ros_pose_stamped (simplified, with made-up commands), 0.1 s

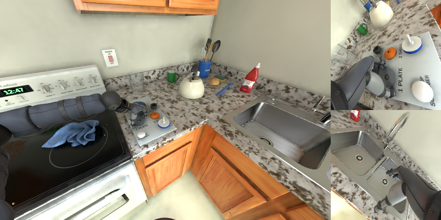R 252 -561 192, 0 0 -100, 71 -71 0, 96, tips 15 -12 123, 21 106 124, 4 106 125, -13 107 122, -28 104 102. L 562 180 16, 1 0 -100, -91 42 -1, 76, tips 15 -1 125, 24 -92 126, 6 -93 125, -10 -40 66, -22 -39 60. Base. Head 4 39. Camera 135 6 447, 78 5 -63, 7 -100 0
right_pose: {position: {x: 0.2523, y: -0.5607, z: 0.1923}, orientation: {x: -0.924, y: -0.384, z: -0.001, w: 0.002}}
right_gripper: {position: 0.0960}
right_thumb: {thumb_x: 0.0149, thumb_y: -0.0120, thumb_z: 0.1231}
right_index: {index_x: 0.0211, index_y: 0.1056, index_z: 0.1242}
right_middle: {middle_x: 0.0040, middle_y: 0.1063, middle_z: 0.1253}
right_ring: {ring_x: -0.0125, ring_y: 0.1067, ring_z: 0.1216}
right_little: {little_x: -0.0282, little_y: 0.1044, little_z: 0.1022}
left_pose: {position: {x: 0.5616, y: 0.1804, z: 0.0161}, orientation: {x: -0.538, y: 0.843, z: -0.001, w: 0.002}}
left_gripper: {position: 0.0761}
left_thumb: {thumb_x: 0.0149, thumb_y: -0.0014, thumb_z: 0.1247}
left_index: {index_x: 0.0235, index_y: -0.0924, index_z: 0.1256}
left_middle: {middle_x: 0.0059, middle_y: -0.0925, middle_z: 0.1250}
left_ring: {ring_x: -0.0100, ring_y: -0.0403, ring_z: 0.0661}
left_little: {little_x: -0.0216, little_y: -0.0394, little_z: 0.0599}
base: {forward: 0.0000, left: 0.0000, turn_left: 0.000}
head: {pan: 0.069, tilt: 0.680}

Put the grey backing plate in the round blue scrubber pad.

right_pose: {position: {x: 0.2529, y: -0.5608, z: 0.1922}, orientation: {x: -0.924, y: -0.383, z: 0.000, w: 0.002}}
left_pose: {position: {x: 0.5621, y: 0.1804, z: 0.0180}, orientation: {x: -0.538, y: 0.843, z: 0.001, w: 0.000}}
left_gripper: {position: 0.0762}
left_thumb: {thumb_x: 0.0151, thumb_y: -0.0010, thumb_z: 0.1246}
left_index: {index_x: 0.0235, index_y: -0.0926, index_z: 0.1256}
left_middle: {middle_x: 0.0066, middle_y: -0.0926, middle_z: 0.1253}
left_ring: {ring_x: -0.0100, ring_y: -0.0403, ring_z: 0.0662}
left_little: {little_x: -0.0210, little_y: -0.0395, little_z: 0.0593}
head: {pan: 0.067, tilt: 0.680}
